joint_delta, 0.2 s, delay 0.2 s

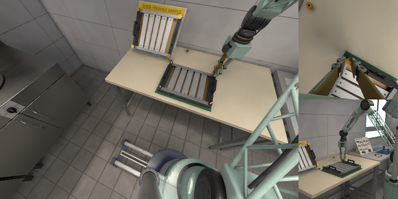R joints 0 35 107 0 38 69, 762 -4 75, 0 0 -100, -93 -36 0, 25. Torso joints 41. Base. Camera 42 236 634, 47 20 -86, 39 -92 0

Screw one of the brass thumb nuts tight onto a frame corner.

R501499500502500822491 B500500500
